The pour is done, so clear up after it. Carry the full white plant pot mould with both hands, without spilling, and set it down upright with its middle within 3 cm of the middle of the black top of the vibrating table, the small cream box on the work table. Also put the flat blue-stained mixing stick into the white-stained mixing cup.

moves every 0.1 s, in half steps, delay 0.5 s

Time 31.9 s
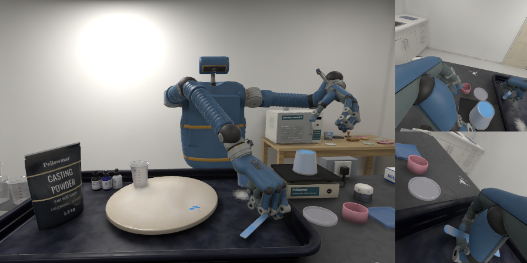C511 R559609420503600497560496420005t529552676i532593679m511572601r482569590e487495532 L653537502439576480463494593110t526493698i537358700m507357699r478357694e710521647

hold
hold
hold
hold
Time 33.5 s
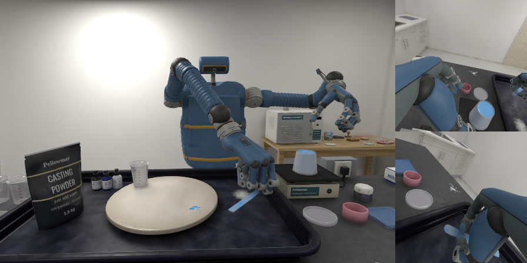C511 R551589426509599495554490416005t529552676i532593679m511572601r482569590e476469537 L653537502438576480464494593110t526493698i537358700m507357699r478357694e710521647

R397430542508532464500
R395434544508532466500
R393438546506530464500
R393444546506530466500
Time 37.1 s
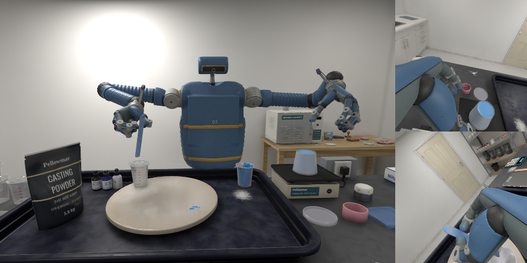C511 R439540476568534435428509431005t529552676i532593679m511572601r482569590e344500622 L653537502438576480463494593110t526493698i537358700m507357699r478357694e710521647

R487576517495502488500e501428452
R489556513499502490500
R495540510500500494500 L500496504
R498530508500500496500
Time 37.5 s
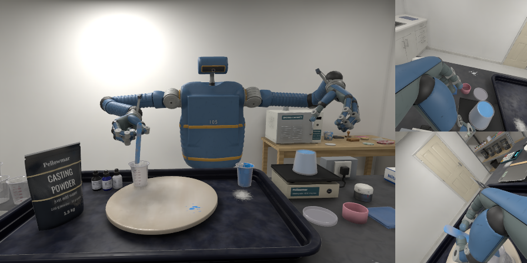C511 R434550480570526433429512431005t529552676i532593679m511572601r482569590e343521631 L653537502439576480463495593110t526493698i537358700m507357699r478357694e710521647

R498518504500500498500
hold
hold
R500496504 L498496502
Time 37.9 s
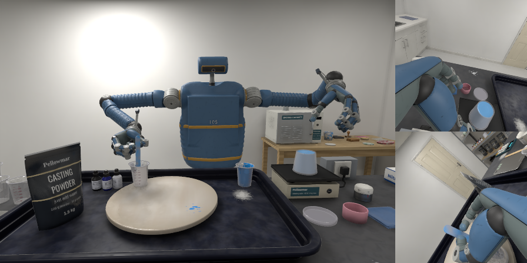C511 R432564482571516431429514431005t529552676i532593679m511572601r482569590e343517628 L653537502439576480463494593110t526493698i537358700m507357699r478357694e711520647

hold
hold
Rt501504499i501496498
Rt500502499i500498499
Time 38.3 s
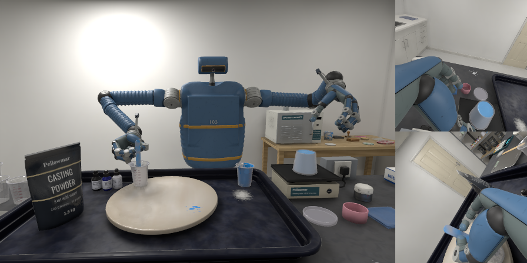C511 R432568483571514431429515431005t529552676i532593679m511572601r482569590e343510623 L653537502439576480463494593110t526493698i537358700m507357699r478357694e710521647

Rt500499500i500501500
Rt500498500i500502500
Rt500496500i500504500
Rt500492500i499510500m500499506r500498505
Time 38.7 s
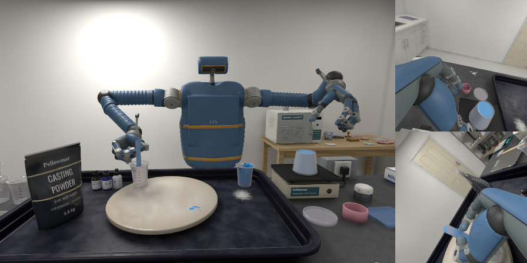C511 R432568483571515431429515431005t529552676i532593679m511572601r482569590e343510622 L653537502439576480463494593110t526493698i537358700m507357699r478357694e711520647

Ri498511500m500498511r500496510
Rm500497512r500497512
Rm500500510r500499509
Rm500501507r500500506
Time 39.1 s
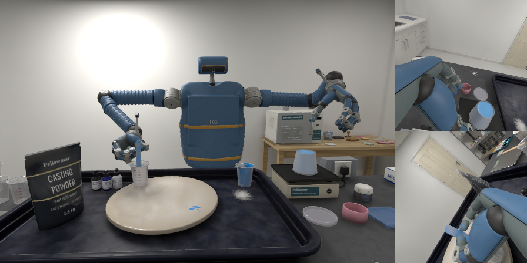C511 R432568483571515431429515431006t529551676i532594679m511572601r482569590e343510622 L653537502439576480463494593110t526493698i537358700m507357699r478357694e711520647

Rm500501505r500500504
hold
Ri500501500
R490494507t500493503i498509506
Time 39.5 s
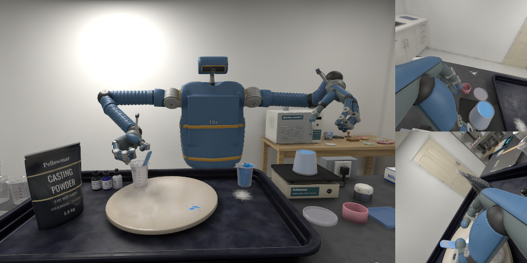C511 R432568483571515431429515431018t529544676i531606679m511569612r482565599e343510622 L653537502439576480463494593110t526493698i537358700m507357699r478357694e711520647

R485492515t499490513i496517521e492570564
R479486525t498483521e496616600
R470476538t499487517e503626626
R461468550t498488508i500501501e511600627
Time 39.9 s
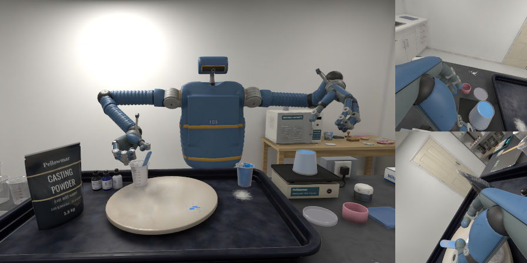C511 R432568483571515431429515431019t529543676i531607679m511570619r482565606e343510622 L653537502439576480463494593110t526493698i537358700m507357699r478357694e711520647

R452456565t499496502i500501500e518578639
R451440579t500500499e526562648
R455430586t500502499e528538644
R463426586496498500500
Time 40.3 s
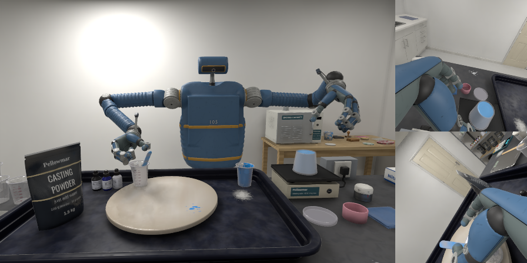C511 R431568484571515431429515431039t528532690i527624698m511570619r482565606e343519631 L653537501438576480464494593110t526493698i537358700m507357699r478357694e711521647

R472436573
R479450555
R488466535
R493480520
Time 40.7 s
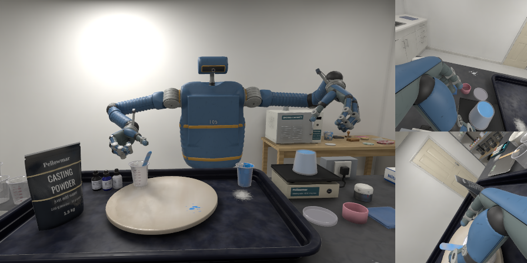C511 R425562493571516431429516431049t527523699i527625700m511570619r482565606e345534653 L653537502438576480463495593110t526493698i537358700m507357699r478357694e711520647

hold
R498496504498500498500
hold
hold
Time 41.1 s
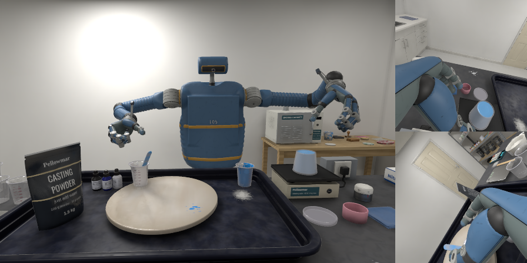C511 R420552506571516431430515431048t527524698i527625700m511570619r482565606e350533672 L653537502438576480463495593110t526493698i537358700m507357699r478357694e711520646

hold
hold
hold
hold
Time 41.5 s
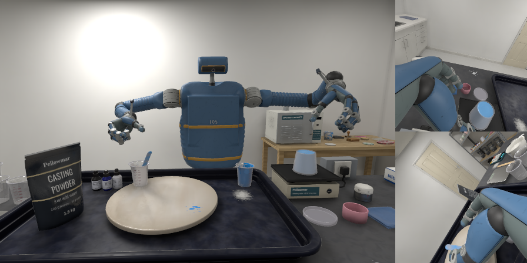C511 R419550508571515431430515430048t527524698i527625700m511570619r482565606e351532676 L653537501439576480463494593110t526493698i537358700m507357699r478357694e711520646

hold
hold
hold
hold
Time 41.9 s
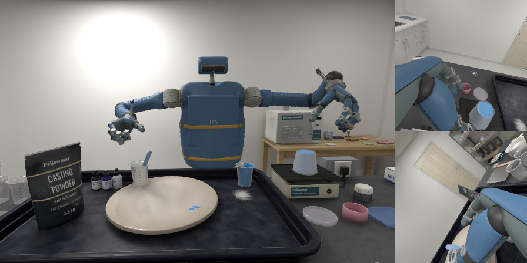C511 R419550508571514431430515430048t527524698i527625700m511570619r482565606e351533676 L653537502439576480463494593110t526493698i537358700m507357699r478357694e711520646

hold
hold
hold
hold
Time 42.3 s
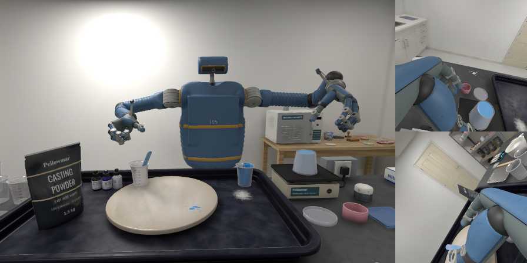C511 R419550508571514431430515430048t527524698i527625700m511570619r482565606e351533676 L653537502439576480463494593110t526493698i537358700m507357699r478357694e711520646

hold
hold
hold
hold
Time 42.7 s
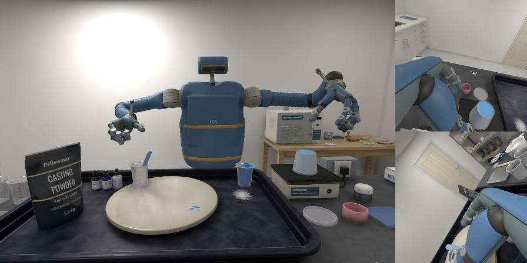C511 R419550508571514431430515430048t527524698i527625700m511570619r482565606e351533676 L653537502439576480463494593110t526493698i537358700m507357699r478357694e711520646

hold
hold
hold
hold
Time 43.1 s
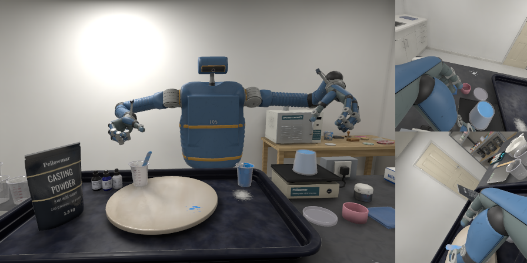C511 R419550508571514431430515430048t527524698i527625700m511570619r482565606e351533676 L653537502439576480463494593110t526493698i537358700m507357699r478357694e711520646

done
